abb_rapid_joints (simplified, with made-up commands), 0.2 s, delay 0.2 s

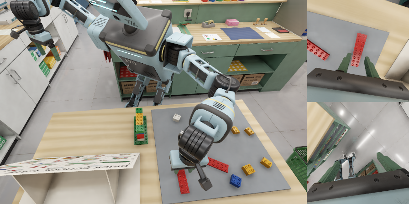R joints 13 132 37 108 131 -87 38, 434 -313 220, 0 0 -100, 0 -100 0, 110. L joints 126 60 -85 70 -91 98 45, 573 500 61, 1 -1 -100, 57 -82 1, 41. Torso joints 335. Base. Camera 789 495 625, -60 -33 -73, -49 87 0
T_ROB_R: MoveAbsJ [12.6,132.4,37.2,108.0,130.9,-87.2,38.1], v10, fine, tool0;
T_ROB_R: g_MoveTo 110.0;
T_ROB_L: MoveAbsJ [126.1,60.1,-85.0,70.2,-90.6,98.3,45.0], v10, fine, tool0;
T_ROB_L: g_MoveTo 40.7;
Set_torso [334.8];
Set_base [0.0,0.0,0.0];

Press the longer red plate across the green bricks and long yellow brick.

T_ROB_L: MoveAbsJ [125.4,60.3,-85.1,70.5,-90.9,97.4,45.0], v20, fine, tool0;
Set_base [0.0,-0.1,0.0];
